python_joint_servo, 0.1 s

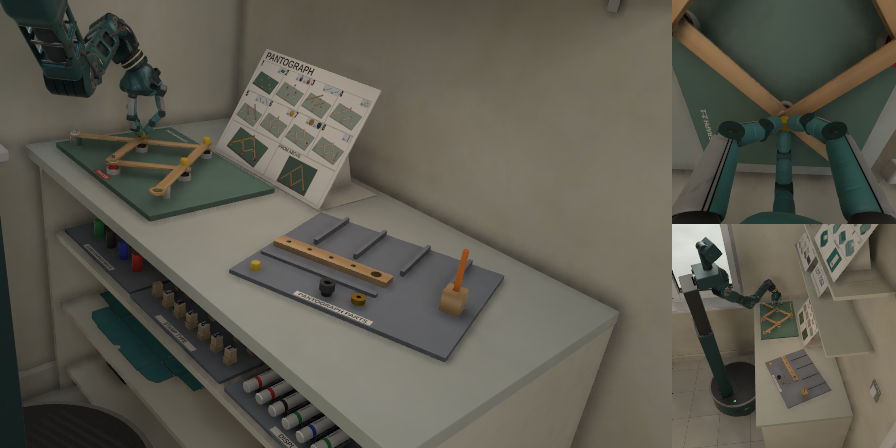R joints -30 35 70 -39 -93 -110, 552 192 851, 0 0 -100, -69 72 0, 8, tips 0 -11 151, 11 7 151, -11 6 151. Torso joints 671. Base. Camera -629 -916 1393, 82 38 -43, 47 -88 12
arm.servo_j([-0.523, 0.616, 1.221, -0.676, -1.620, -1.924])
arm.gripper.move(0.008)
arm.move_thumb(0.000, -0.011, 0.151)
arm.move_index(0.011, 0.007, 0.151)
arm.move_middle(-0.011, 0.006, 0.151)
torso.move(0.671)
base.move(0.000, 0.000, 0.000)

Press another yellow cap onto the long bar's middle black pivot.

arm.servo_j([-0.527, 0.618, 1.163, -0.674, -1.585, -1.890])
arm.gripper.move(0.029)
arm.move_thumb(0.000, 0.015, 0.133)
arm.move_index(-0.023, -0.012, 0.122)
arm.move_middle(0.022, -0.013, 0.122)
